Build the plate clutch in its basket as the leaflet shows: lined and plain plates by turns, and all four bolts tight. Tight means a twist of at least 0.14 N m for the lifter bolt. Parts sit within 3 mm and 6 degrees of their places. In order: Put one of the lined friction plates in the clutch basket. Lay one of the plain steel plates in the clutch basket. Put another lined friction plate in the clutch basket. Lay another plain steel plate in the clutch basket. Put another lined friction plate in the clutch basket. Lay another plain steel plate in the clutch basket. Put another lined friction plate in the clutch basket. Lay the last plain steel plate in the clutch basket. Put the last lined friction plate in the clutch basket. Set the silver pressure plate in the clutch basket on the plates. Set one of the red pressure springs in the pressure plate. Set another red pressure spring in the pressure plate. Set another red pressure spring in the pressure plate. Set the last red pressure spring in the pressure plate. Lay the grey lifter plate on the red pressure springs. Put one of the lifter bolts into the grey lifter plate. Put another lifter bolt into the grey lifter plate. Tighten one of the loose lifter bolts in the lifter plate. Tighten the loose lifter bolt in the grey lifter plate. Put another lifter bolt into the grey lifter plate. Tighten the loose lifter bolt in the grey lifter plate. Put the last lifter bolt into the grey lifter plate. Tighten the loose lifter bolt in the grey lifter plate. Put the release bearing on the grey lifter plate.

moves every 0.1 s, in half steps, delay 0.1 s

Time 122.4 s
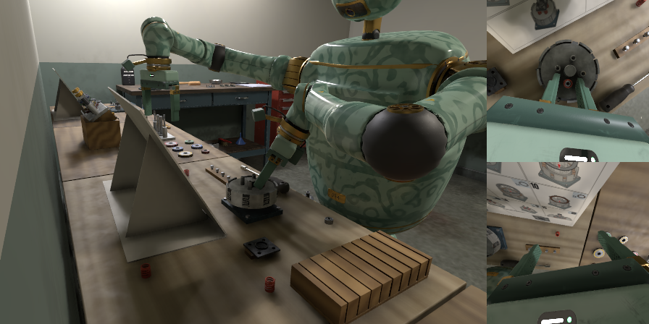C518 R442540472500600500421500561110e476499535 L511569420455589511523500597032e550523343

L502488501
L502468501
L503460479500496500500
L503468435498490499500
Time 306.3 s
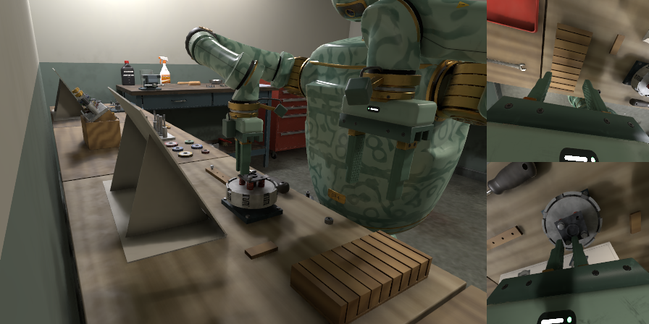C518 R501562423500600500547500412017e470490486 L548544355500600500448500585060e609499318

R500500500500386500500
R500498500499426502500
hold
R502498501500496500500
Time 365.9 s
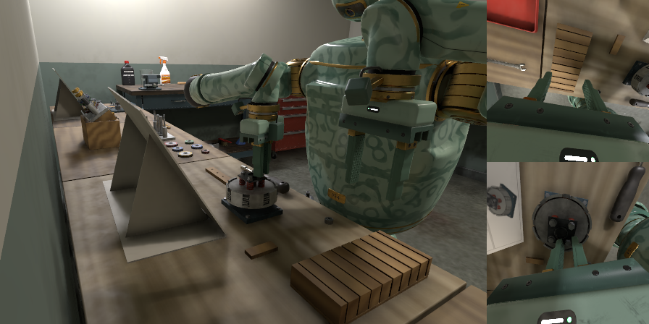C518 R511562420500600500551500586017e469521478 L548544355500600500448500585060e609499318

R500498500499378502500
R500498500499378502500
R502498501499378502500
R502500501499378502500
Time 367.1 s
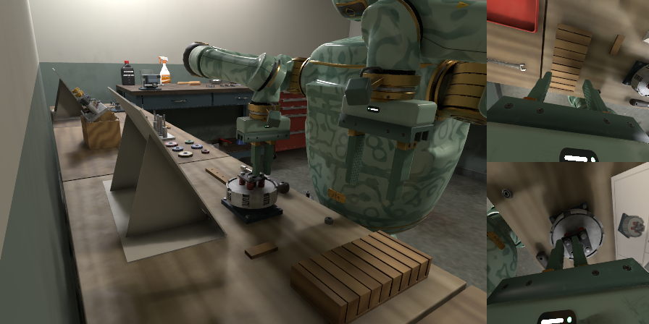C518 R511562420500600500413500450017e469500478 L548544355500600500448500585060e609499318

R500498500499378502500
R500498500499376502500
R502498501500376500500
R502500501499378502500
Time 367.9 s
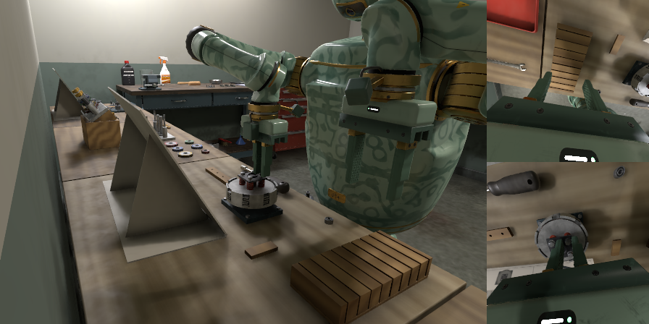C518 R512562420500600500567500426017e472490478 L548544355500600500448500585060e609499318

R502500501500428500500
R500498500500472500500
hold
hold
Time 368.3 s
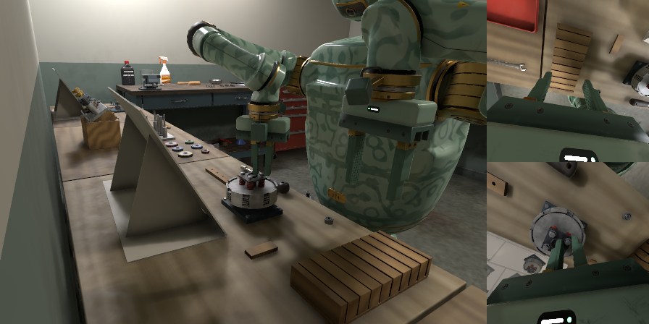C518 R512562420501600500596499471017e472487478 L548544355500600500448500585060e609499318

R502500501
hold
R502500501500500500483
R502500501500504500500
R499500502500516500500
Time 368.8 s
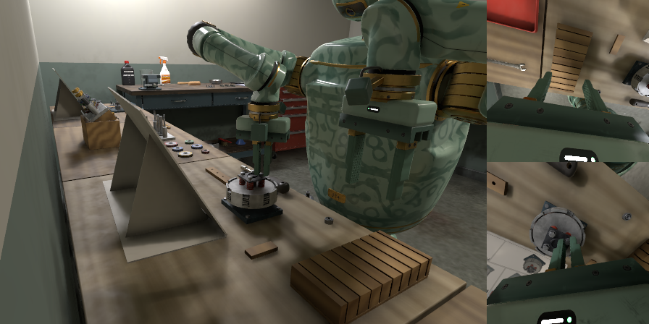C518 R512562420500600500596500471010e472487478 L548544355500600500448500585060e609499318

R499500502500542500500
R499500502500568500500
R499500502501594498500e495518501
R499500502501614498500
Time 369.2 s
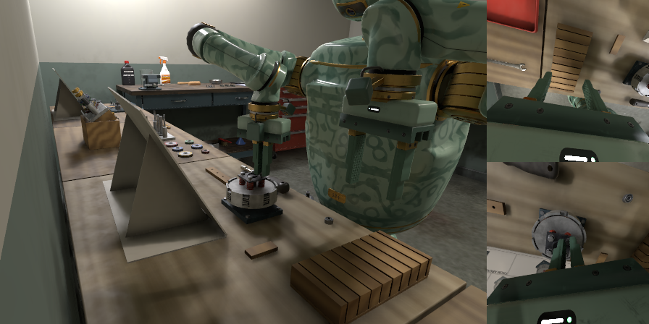C518 R512562420500600499579500439010e472488478 L548544355500600500448500585060e609499318

R499500502501622498500
R499500502501622498500
R499500502501622498500
R499500502501622498500
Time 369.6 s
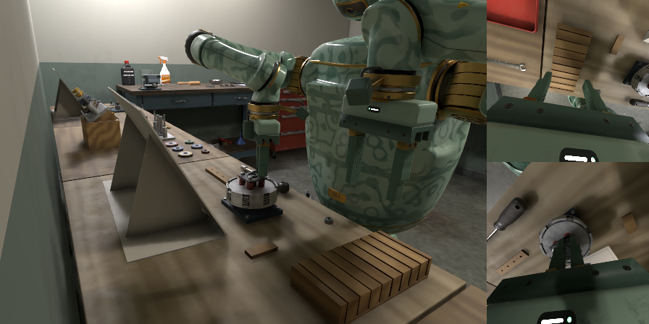C518 R512562420500600500504500400010e471493478 L548544355500600500448500585060e609499318

R499500502501622498500
R499500502501624498500
R499500502501624498500
R499500502501622498500
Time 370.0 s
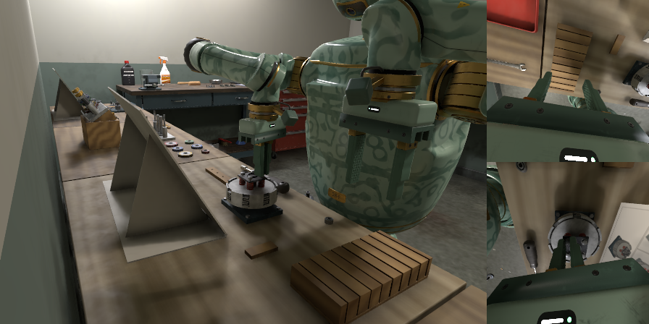C518 R512562420500600500424500435010e470497478 L548544355500600500448500585060e609499318

R499500502503622499500
R499500502503624499500e497532498
R499500502501624498500
R499500502500624500500
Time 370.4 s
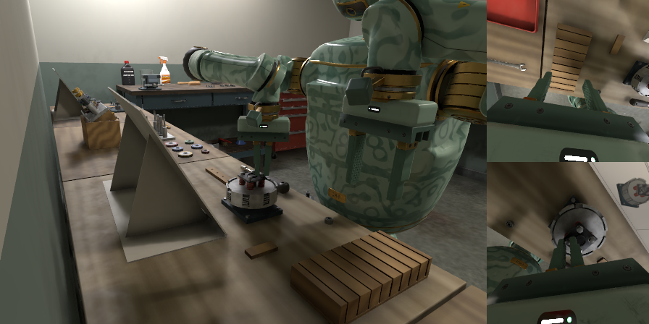C518 R512562420500600500402500517010e469503478 L548544355500600500448500585060e609499318

R499500502501622498500
R499500502501622498500
R499500502501622498500
R497500501501622498500
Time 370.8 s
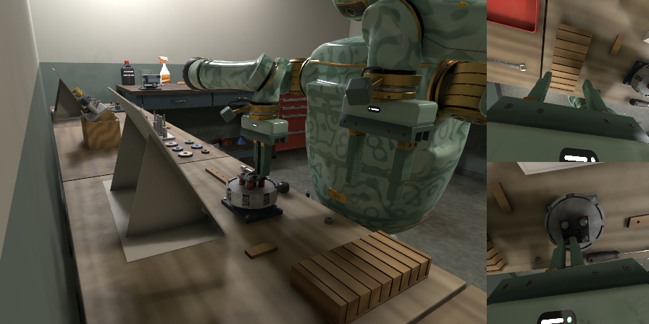C518 R512562420500600500451500587010e468510478 L548544355500600500448500585060e609499318

R496500502503622499500
R496500502503624499500e503542495
R498500503503622499500
R498500503500616500500
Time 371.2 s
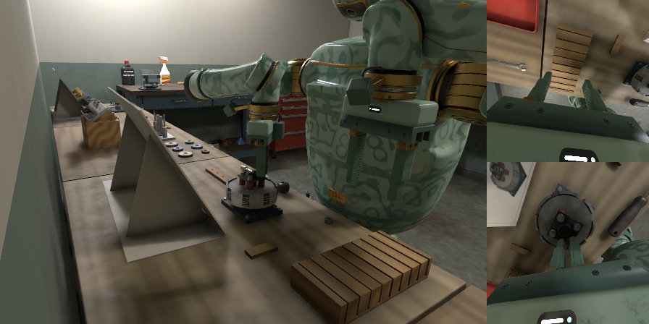C518 R512562420501600500537500593010e469518478 L548544355500600500448500585060e609499318

R498500503500574500500
hold
R498500503502504501500
hold
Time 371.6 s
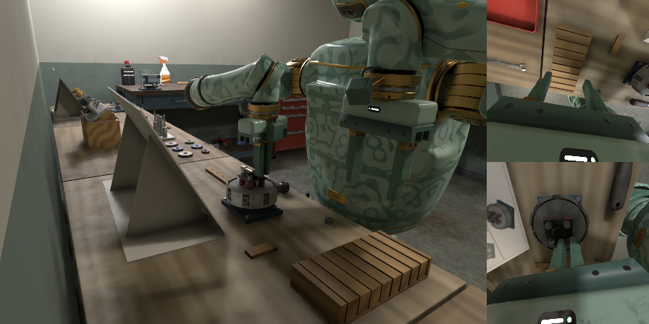C518 R512562420501600499573500568010e469523477 L548544355500600500448500585060e609499318

hold
R499500502500500500500
hold
hold
hold
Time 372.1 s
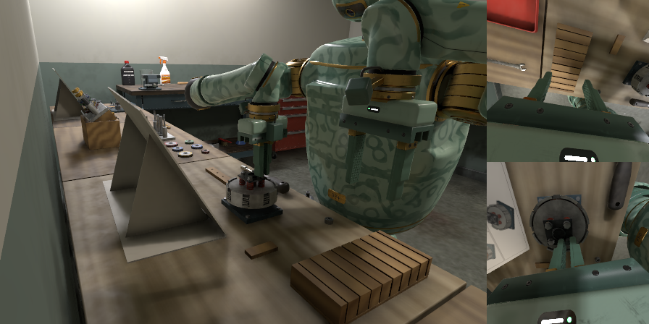C518 R512562420501600499574500568010e469523477 L548544355500600500448500586060e609499318

R500500500500500500500
hold
hold
hold
R500500500500500500500
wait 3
R499500502500492500510
R498500503502480501507
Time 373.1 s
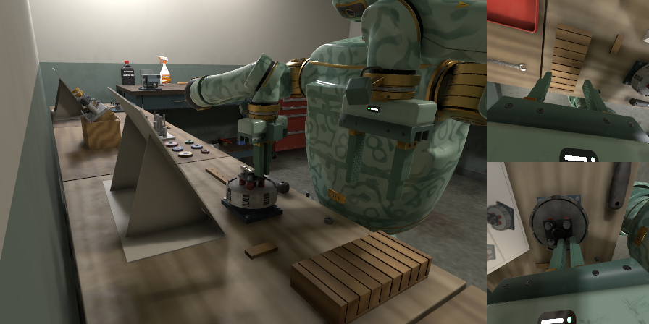C518 R512562420501600500574500567010e469523477 L548544355500600500448500586060e609499318

R498500503501456503500
R500500500499430502500
R502498501499404502500
R502498501499388502500
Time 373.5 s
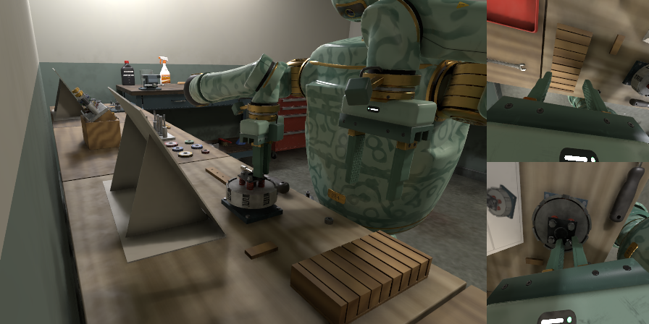C518 R512563420500600500551500586017e469520477 L548544355500600500448500585060e609499318

R502498501500380500500
R500498500500378500500
R500498500497376501500
R502498501497378501500
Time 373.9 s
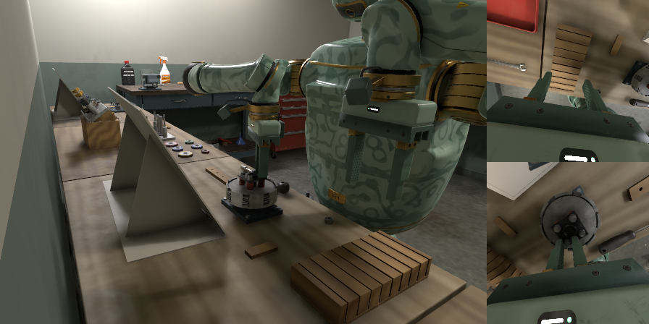C518 R512562420500600501469499595017e468512478 L548544355500600500448500585060e609499318

R502500501499378502500
R500500500499378502500
R500498500499378502500e502476501
R500498500499376502500
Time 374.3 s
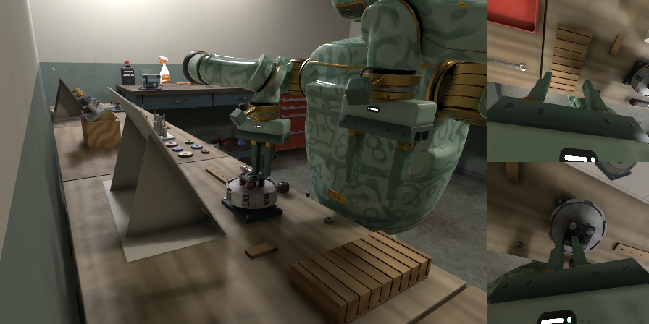C518 R512563420500600500407500536017e469505478 L548544355500600500448500585060e609499318

R502498501500378500500
R502498501500378500500
R500498500499378502500
R500500500499378502500
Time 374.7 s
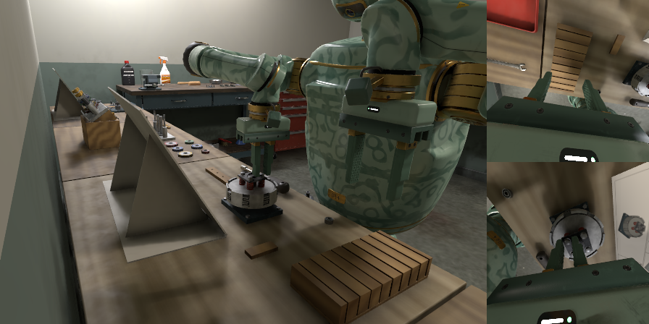C518 R512562420500600500413500450017e469499478 L548544355500600500448500585060e609499318

R502500501500378500500
R502498501498376499500
R500498500497378501500
R500498500499378502500
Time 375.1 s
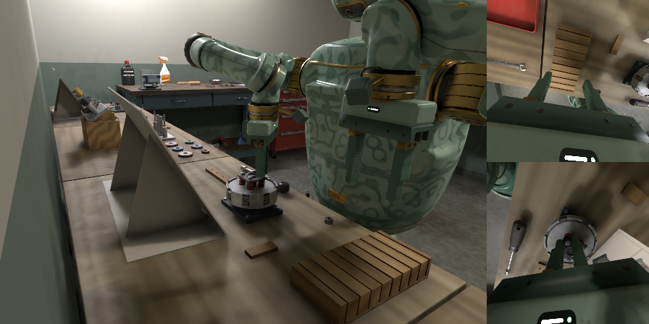C518 R512563420500600500484500401017e470494478 L548544355500600500448500585060e609499318

R502500501499378502500
R502498501499378502500
R500498500499378502500
R500498500499386502500
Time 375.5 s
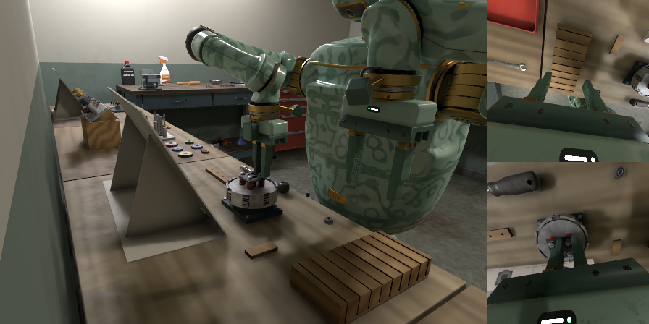C518 R512562420500600500567500426017e472490478 L548544355500600500448500585060e609499318

R500500500500428500500
R502500501500472500500
hold
hold
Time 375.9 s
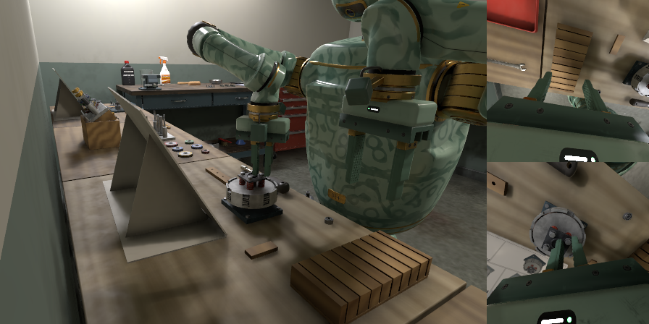C518 R512562420501600500596499471017e472487478 L548544355500600500448500585060e609499318

hold
R500498500500506500483
R500498500500516500500
R500498500500540500500
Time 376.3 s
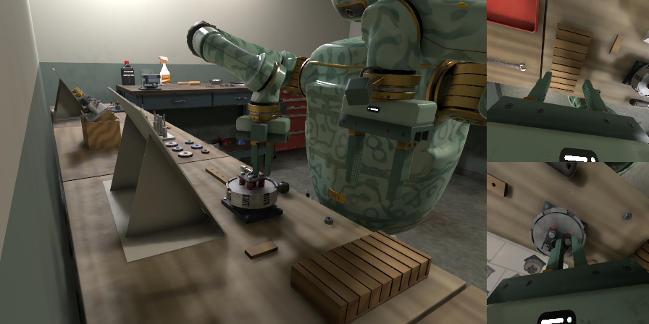C518 R512562420500600500595499468010e472487478 L548544355500600500448500585060e609499318

R499500502500568500500
R499500502500596500500
R499500502501614498500
R499500502501620498500
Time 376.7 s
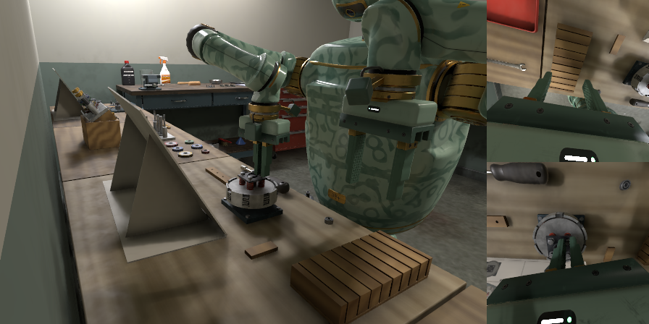C518 R512562420500600500565500424010e472489478 L548544355500600500448500585060e609499318

R499498502501622498500
R499500502501622498500
R499500502501624498500
R499500502501624498500e492532502
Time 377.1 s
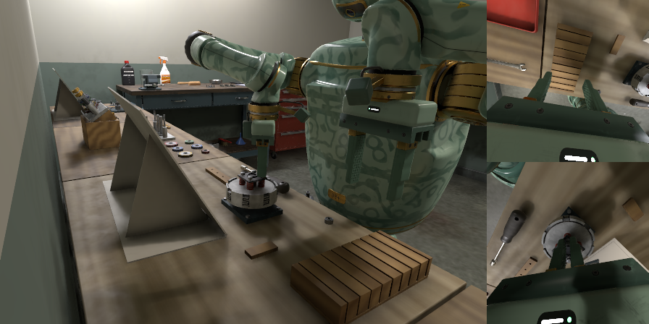C518 R512562420500600500482500402010e471493478 L548544355500600500448500585060e609499318

R499498502501624498500
R499498502501622498500
R499498502501622498500
R499498502503622499500
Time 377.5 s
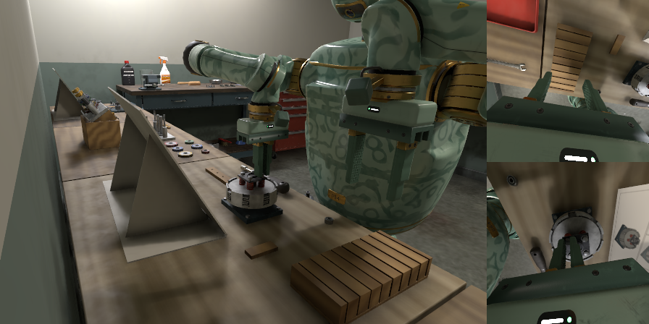C518 R512562420500600500412500453010e469499478 L548544355500600500448500585060e609500317

R499498502503622499500
R499498502500622500500
R499498502500622500500
R499498502501624498500
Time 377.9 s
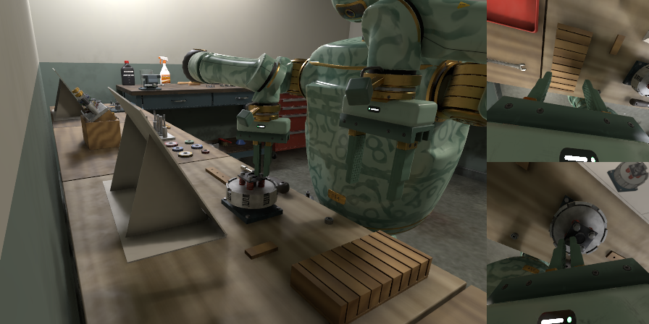C518 R512562420500600500408500538010e468505478 L548544355500600500448500585060e609500318

R499498502501624498500
R499498502501622498500
R499498502501622498500
R499498502501622498500
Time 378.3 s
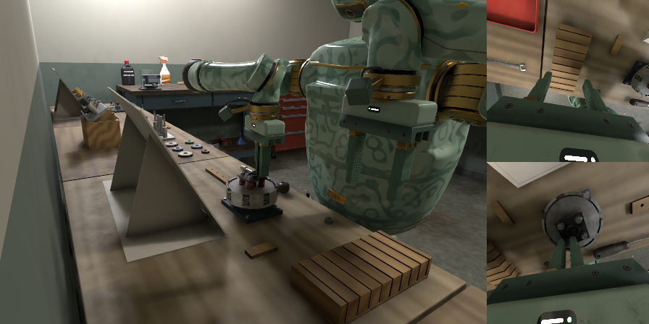C518 R512563420500600500471500596010e468511478 L548544355500600500448500585060e609500318

R498498503501624498500
R498500503503624499500e505542499
R498500503503614499500
R499500502502574501500
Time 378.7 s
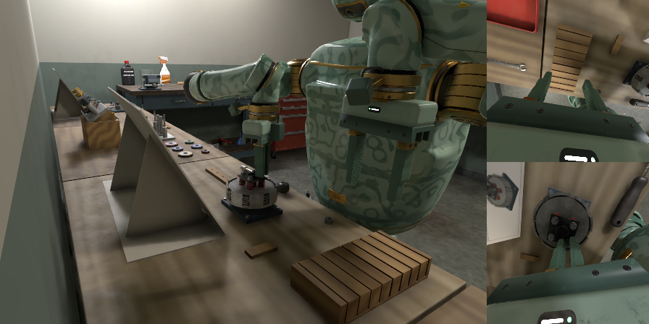C518 R512562420500600500556500583010e469519478 L548544355500600500448500585060e609499318

R500500500500528500500
hold
hold
R499500502500494500510
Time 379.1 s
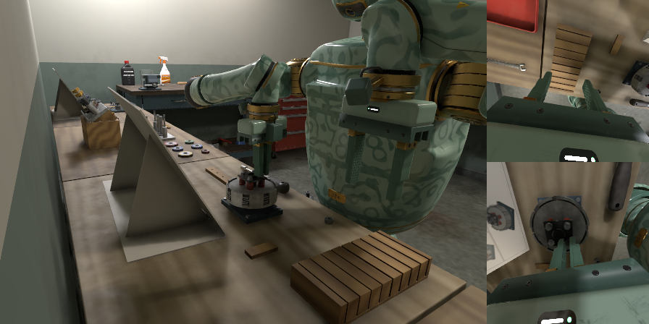C518 R512562420500600500573500568009e469522477 L548544355500600500448500586060e609499318

R499500502500484500508
R502498501499458502500
R503498499499430502500
R503498499499404502500
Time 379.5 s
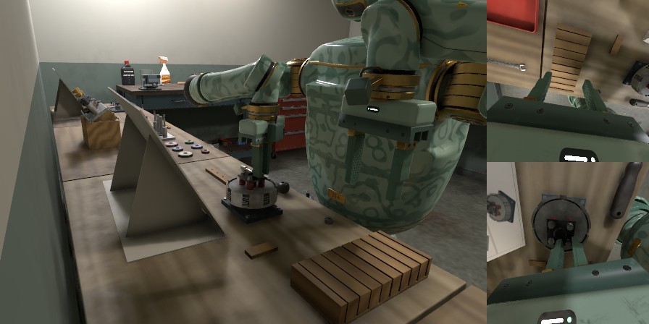C518 R512562420500600500557500582017e469521478 L548544355500600500448500586060e609499318

R500498500500386500500
R501498503500380500500
R502498501497378501500
R502498501497378501500
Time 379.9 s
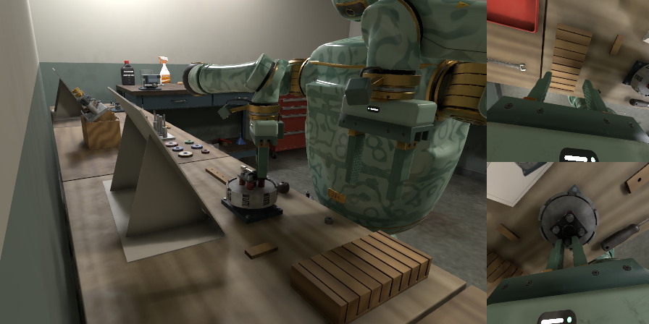C518 R512563420500600501480499598017e468514478 L548544355500600500448500585060e609499318

R500498500499378502500
R500498500499378502500e500474500
R502500501499378502500
R502500501499376502500
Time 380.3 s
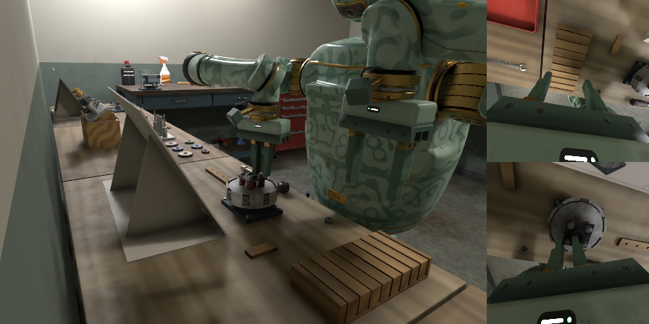C518 R512562420500600500411500546017e468507478 L548544355500600500448500586060e609499318

R500498500499376502500
R500498500500378500500
R502498501500378500500
R502498501500378500500
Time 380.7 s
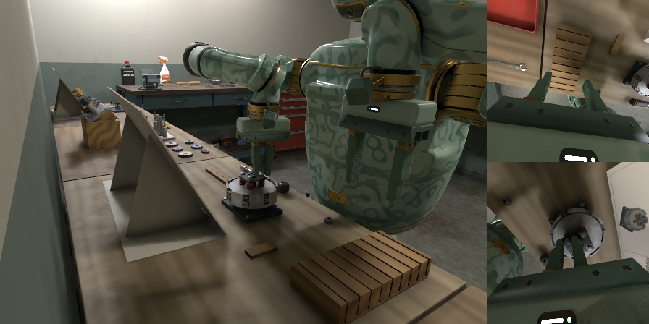C518 R511562420500600500408500460017e469500478 L548544355500600500448500585060e609500318

R502498501499378502500
R500498500497378501500
R500498500499376502500
R500498500499378502500
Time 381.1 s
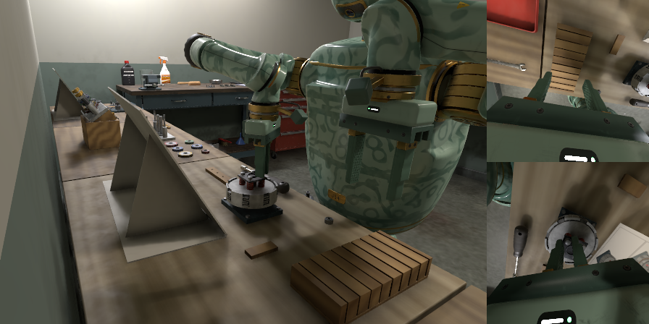C518 R512562420500600500474500404017e470495478 L548544355500600500448500585060e609500318

R502500501499378502500
R502500501500378500500
R499500502499378502500
R500498500499378502500
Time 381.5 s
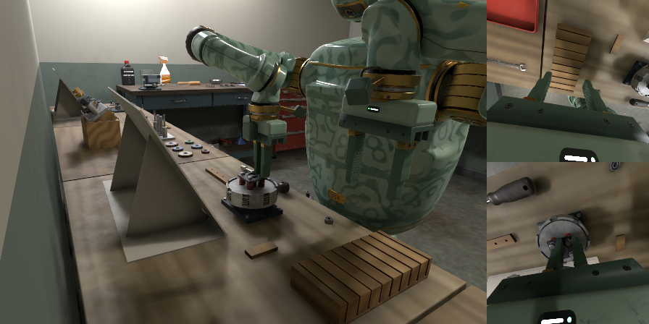C518 R512563420500600500558500419017e471490478 L548544355500600500448500585060e609500318

R502498501499386502500
R502498501500426500500
R500498500500472500500
hold
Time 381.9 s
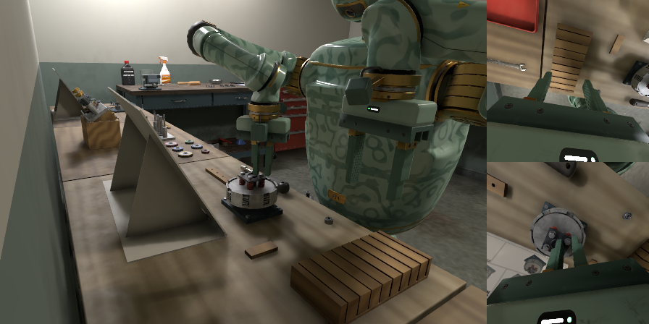C518 R512562420500600500596499471017e472487478 L548544355500600500448500585060e609500318

hold
R502500501
hold
R502500501500500500483
R502500501500504500500
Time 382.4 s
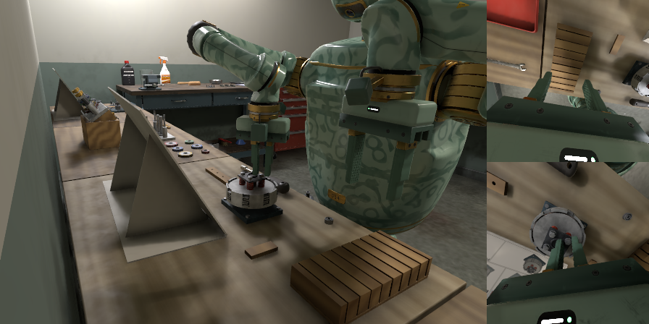C518 R512562420500600500596500471017e472487478 L548544355500600500448500585060e609500318

R499500502500514500500
R499500502500540500500
R499500502500568500500
R499500502501596498500
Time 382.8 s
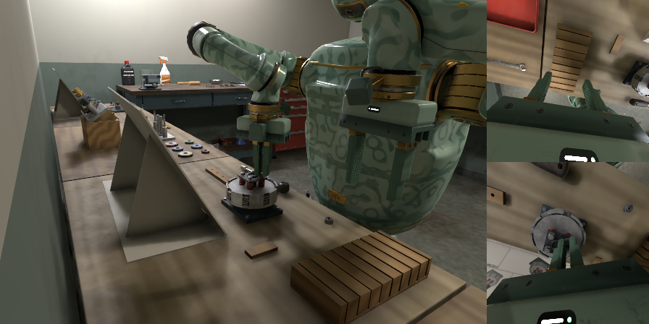C518 R512562420500600500588500452009e472488478 L548544355500600500448500585060e609500318

R499500502501612498500
R499500502501620498500
R499500502501622498500
R499500502501620498500
